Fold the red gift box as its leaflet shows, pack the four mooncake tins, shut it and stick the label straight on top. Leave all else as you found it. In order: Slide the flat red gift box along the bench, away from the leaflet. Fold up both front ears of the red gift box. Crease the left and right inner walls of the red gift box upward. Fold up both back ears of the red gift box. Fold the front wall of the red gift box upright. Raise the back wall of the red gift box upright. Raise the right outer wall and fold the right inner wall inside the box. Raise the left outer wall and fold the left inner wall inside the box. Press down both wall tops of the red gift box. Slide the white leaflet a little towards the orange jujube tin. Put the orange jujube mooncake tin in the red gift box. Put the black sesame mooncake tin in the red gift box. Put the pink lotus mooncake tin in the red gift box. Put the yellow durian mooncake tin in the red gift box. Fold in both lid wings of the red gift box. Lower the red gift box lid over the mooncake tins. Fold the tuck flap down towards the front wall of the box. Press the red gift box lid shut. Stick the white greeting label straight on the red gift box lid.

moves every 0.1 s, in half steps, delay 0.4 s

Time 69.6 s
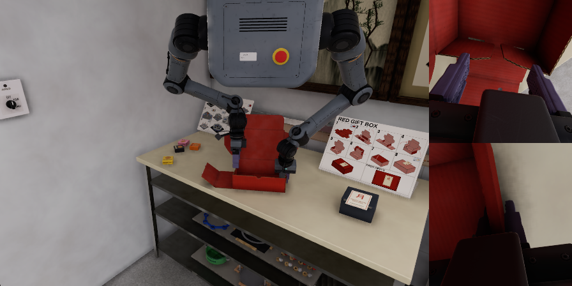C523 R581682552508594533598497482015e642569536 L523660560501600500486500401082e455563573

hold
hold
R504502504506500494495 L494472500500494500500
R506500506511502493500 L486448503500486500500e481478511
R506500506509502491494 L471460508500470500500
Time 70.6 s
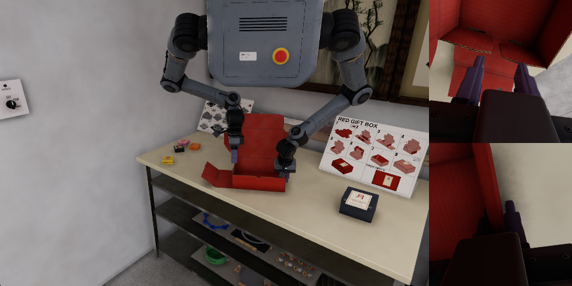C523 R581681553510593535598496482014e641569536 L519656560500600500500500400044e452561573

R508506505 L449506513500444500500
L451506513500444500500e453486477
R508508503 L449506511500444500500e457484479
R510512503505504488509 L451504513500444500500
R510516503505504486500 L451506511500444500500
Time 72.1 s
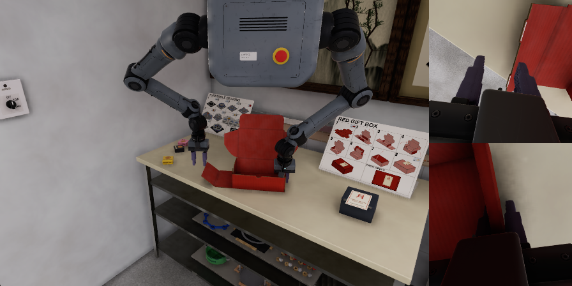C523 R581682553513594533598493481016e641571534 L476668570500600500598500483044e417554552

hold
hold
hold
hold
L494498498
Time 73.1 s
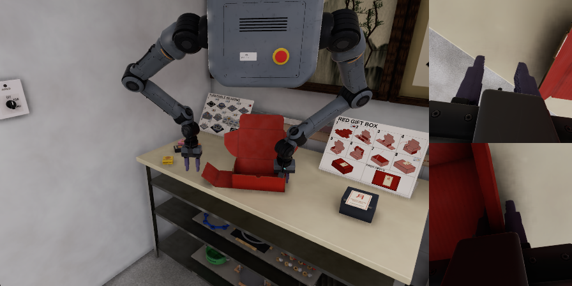C523 R581683553513594533598493480016e641571534 L469675571500600500598500483044e416554550

L500504500
R508526501 L512526503
R506520500 L526546506500502500500
L530534500
L526510496
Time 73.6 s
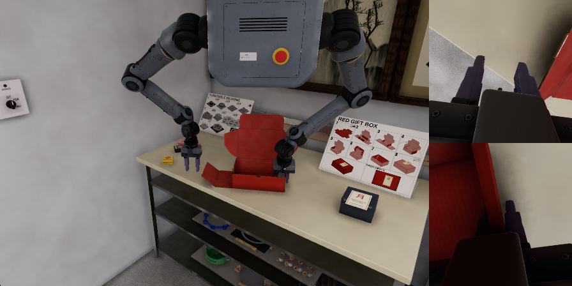C523 R581683553513594533598493480016e641571534 L469675571500600500598500483044e416554550

L522490494
L524480494
L524482494
L528490494
L539508491
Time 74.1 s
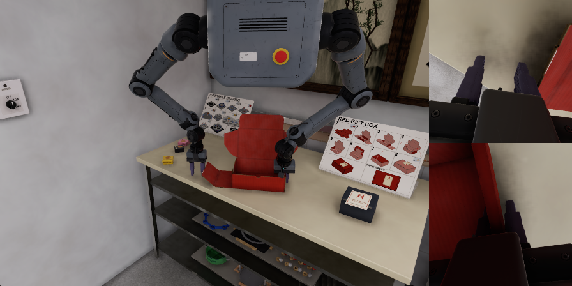C523 R581683553513594533598493481016e641572533 L476682571500600500598500482043e422560552

L547528489e543530513
L539536489
L524530496
L513518493
L512504495
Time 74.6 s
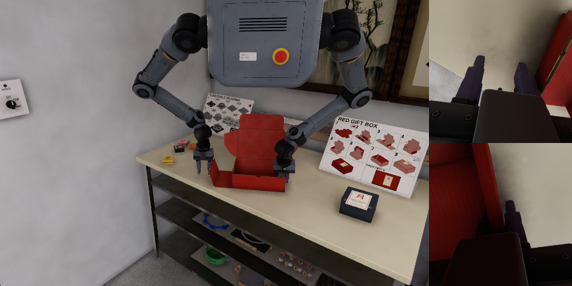C523 R581683553513594533598493481016e641571533 L485680569500600500598500482043e425562553

L510492495498500496500
L506482496499500492500
L508472495495502482500
L514466495494502472500
L525462492494500466500
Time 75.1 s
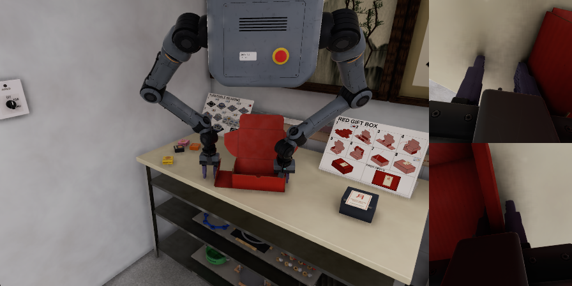C523 R581683553513593533598493480016e641571534 L491685568500600500598500482043e432567554

L533460490492500463500
L543462489493500461500
L549466487493500461500
L551472487494500464500e490494495
L547478489494500470500e496500498
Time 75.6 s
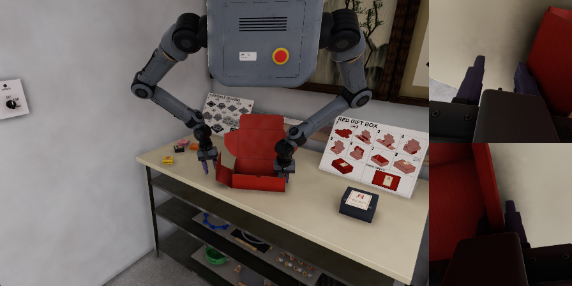C523 R581683553513593533598493480016e641571534 L494677568522597496596478483043e424562552

L543482491495502482500
L543482491
L541482491
L539484491
L537490490502498502500
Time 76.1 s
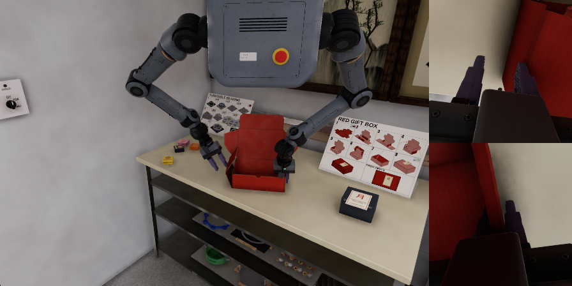C523 R581683553513593533598493480016e641572534 L507669565551586490584448485043e420559549

L539494491502500506500
L543504489501500514500
L543516489505500522500
L525512492503500518500
hold
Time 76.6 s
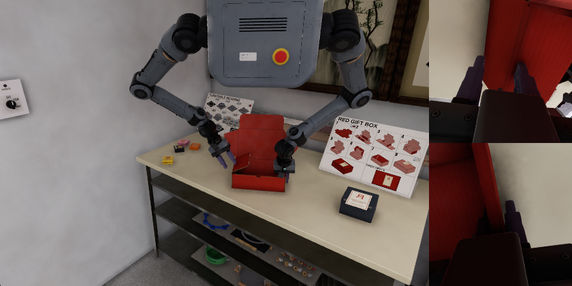C523 R581683553513593533598493480016e641572534 L518665563551586491584449485043e423562550

hold
hold
hold
L498508496503502516500
L500514496506502532500e550514527
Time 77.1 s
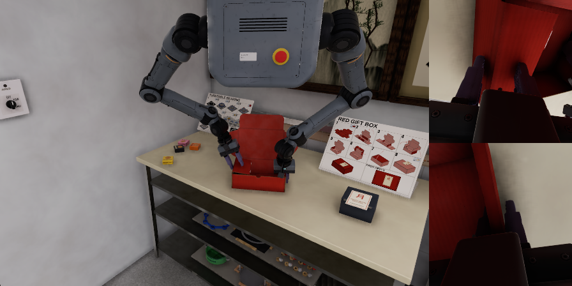C523 R581683553513593533598493480016e641572534 L525666562540591492590459484044e431567554

L502514494508500537500e566518533
L500514496508500537500
L498518496506500536500
L500520498508500535500
L500522500519500519500
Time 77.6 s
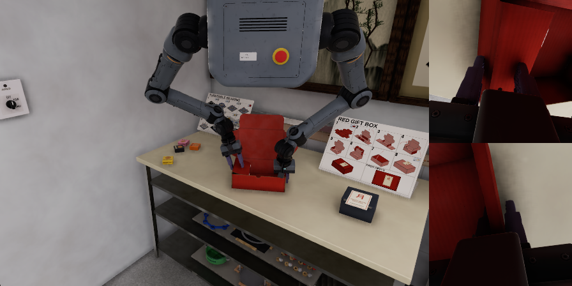C523 R581683553514593533598493480016e641572534 L525668562526596495595473482044e436569557

L500526502532500502490
L502536502536500494500e488500495
L502548500535498492500e498496506
L500538502531500492500
L504536500525502492474
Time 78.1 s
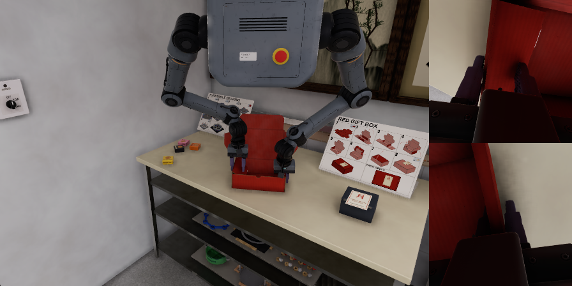C523 R581683553514593533598493480016e641571534 L526671562502600508598500481044e453574561

L500530498514500495500
L505530492
L507530492
R504500494500500500500 L506500494
L506500494500500502500
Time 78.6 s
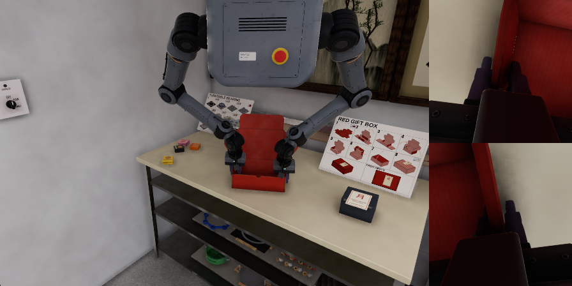C523 R581683553513593533598493480016e641571534 L523678565506593536598500482020e451571563

L506500498500500502495
L500500502500500500504
hold
L502500500
hold
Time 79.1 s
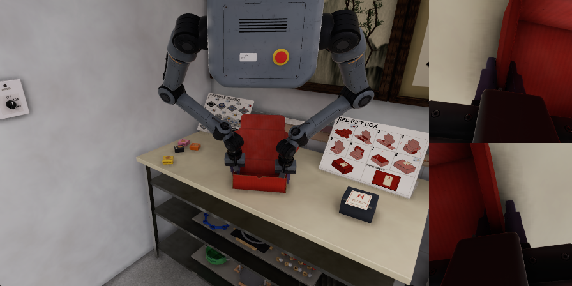C523 R582683552512594533598494480016e642571533 L523678564507593536598499482015e450571564

hold
hold
hold
hold
hold
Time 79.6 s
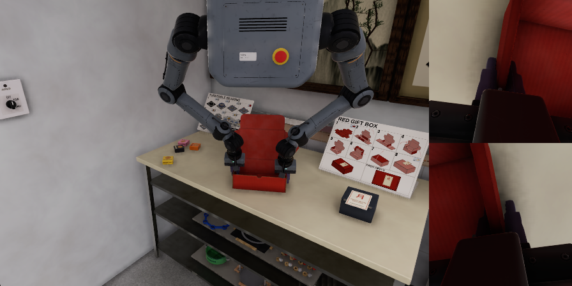C523 R582683552512594533598494480016e642571533 L523678564507593536598500482014e451571564

hold
hold
hold
hold
hold
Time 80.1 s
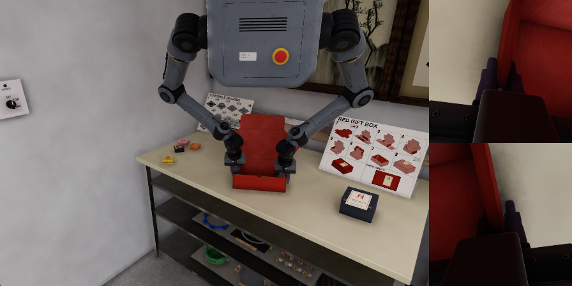C523 R582683552512594533598494480016e642571533 L523678564507593536598500482013e451571564

hold
hold
R500504502 L504500500500500500510
R500506502 L504500500500500500505
hold
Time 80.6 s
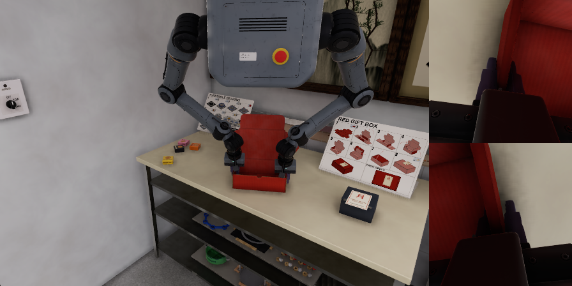C523 R582683552512594532598494480016e642571533 L523678564507593536598500482013e451571564

hold
L504500500500500500500
L500504502
L500508502500500502500
L500514502
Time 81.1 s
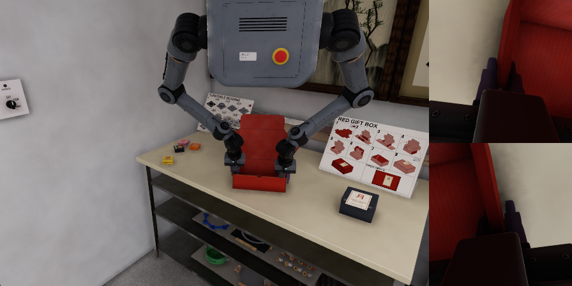C523 R582683552512594532598494480016e642571533 L523678564507593536598500482016e451571563

L500516502500500502500
L498516500500498502491
L498514500500498504500
L498510500502498506500
L500508500502498506500
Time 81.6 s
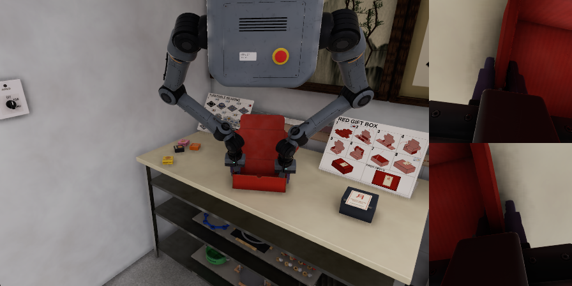C523 R582683552512594532598494480016e642571533 L523679564506593536598501482019e451572563

L500508500501498508500
L500508500503496508500
L500506500503496508495e517510493
L500508500
hold
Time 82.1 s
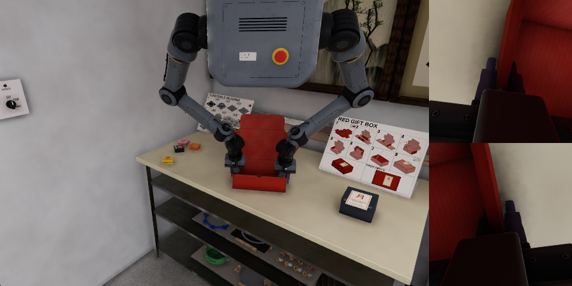C523 R582683552512594532598494480016e642571533 L522680565504593536598503483014e452573562

L502512500
L500516500504496506509
L500522500
L500530500503496508500
L500536500
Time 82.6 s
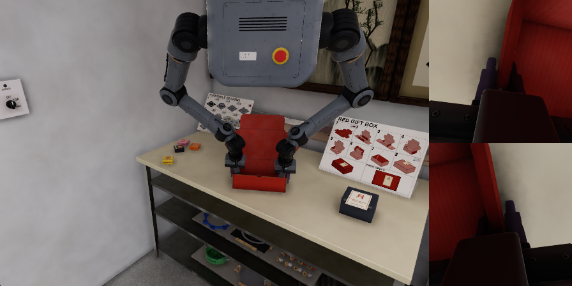C523 R582683552512594532598494480016e642571533 L522680565502593536598504483014e453573562

R502500498500500500500 L502500498500500500500
L502500498500500500506
hold
hold
R502500500
